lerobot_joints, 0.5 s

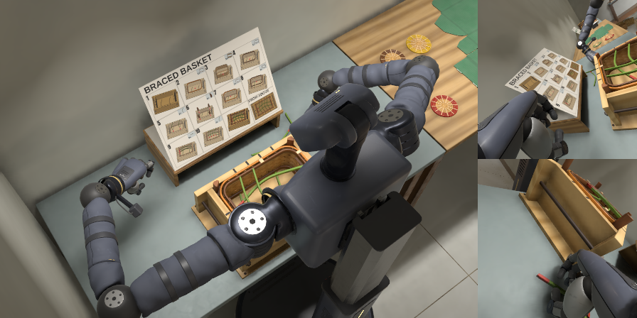R joints 56 62 -92 92 114 -60 -103, 377 -283 771, 0 0 -100, -44 90 0, 9, tips 17 30 106, 18 64 108, 6 43 74, -10 40 66, -22 39 59. L joints 92 90 -102 110 137 -48 -69, 439 315 1022, 13 -28 -95, -39 87 -31, 8, tips 18 -30 107, 18 -63 108, 6 -43 74, -10 -41 66, -21 -39 59. Torso joints 731. Base. Camera -335 554 2410, 42 -30 -86, -59 -81 0
{"right_j1.pos": 55.7, "right_j2.pos": 61.8, "right_j3.pos": -92.1, "right_j4.pos": 91.5, "right_j5.pos": 114.1, "right_j6.pos": -60.1, "right_j7.pos": -103.1, "right_grip.pos": 9, "right_thumb_x.pos": 17.3, "right_thumb_y.pos": 30.0, "right_thumb_z.pos": 106.3, "right_index_x.pos": 17.5, "right_index_y.pos": 64.3, "right_index_z.pos": 108.0, "right_middle_x.pos": 6.0, "right_middle_y.pos": 43.3, "right_middle_z.pos": 73.8, "right_ring_x.pos": -9.7, "right_ring_y.pos": 39.9, "right_ring_z.pos": 66.2, "right_little_x.pos": -21.7, "right_little_y.pos": 38.5, "right_little_z.pos": 59.1, "left_j1.pos": 92.3, "left_j2.pos": 89.5, "left_j3.pos": -102.3, "left_j4.pos": 109.7, "left_j5.pos": 137.4, "left_j6.pos": -48.3, "left_j7.pos": -69.0, "left_grip.pos": 9, "left_thumb_x.pos": 17.6, "left_thumb_y.pos": -29.9, "left_thumb_z.pos": 106.7, "left_index_x.pos": 17.7, "left_index_y.pos": -63.5, "left_index_z.pos": 107.6, "left_middle_x.pos": 6.4, "left_middle_y.pos": -43.1, "left_middle_z.pos": 73.7, "left_ring_x.pos": -9.6, "left_ring_y.pos": -40.7, "left_ring_z.pos": 65.7, "left_little_x.pos": -21.4, "left_little_y.pos": -39.0, "left_little_z.pos": 59.3, "t1.pos": 730.9, "forward.pos": 0.0, "left.pos": 0.0, "turn_left.pos": 0.0}

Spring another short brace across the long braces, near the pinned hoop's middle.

{"right_j1.pos": 54.1, "right_j2.pos": 60.5, "right_j3.pos": -92.1, "right_j4.pos": 89.4, "right_j5.pos": 113.9, "right_j6.pos": -59.1, "right_j7.pos": -104.5, "right_grip.pos": 5, "right_thumb_x.pos": 17.3, "right_thumb_y.pos": 35.0, "right_thumb_z.pos": 106.3, "right_index_x.pos": 17.6, "right_index_y.pos": 59.2, "right_index_z.pos": 107.8, "right_middle_x.pos": 5.7, "right_middle_y.pos": 43.7, "right_middle_z.pos": 74.0, "right_ring_x.pos": -9.7, "right_ring_y.pos": 39.9, "right_ring_z.pos": 66.4, "right_little_x.pos": -21.2, "right_little_y.pos": 38.8, "right_little_z.pos": 58.2, "left_j1.pos": 92.3, "left_j2.pos": 89.4, "left_j3.pos": -102.3, "left_j4.pos": 109.7, "left_j5.pos": 137.4, "left_j6.pos": -48.3, "left_j7.pos": -69.0, "left_grip.pos": 9, "left_thumb_x.pos": 17.7, "left_thumb_y.pos": -29.8, "left_thumb_z.pos": 106.7, "left_index_x.pos": 17.7, "left_index_y.pos": -63.2, "left_index_z.pos": 107.5, "left_middle_x.pos": 6.4, "left_middle_y.pos": -43.7, "left_middle_z.pos": 73.2, "left_ring_x.pos": -10.1, "left_ring_y.pos": -40.8, "left_ring_z.pos": 65.3, "left_little_x.pos": -21.0, "left_little_y.pos": -38.3, "left_little_z.pos": 58.3, "t1.pos": 730.9, "forward.pos": -0.1, "left.pos": 0.0, "turn_left.pos": 0.0}
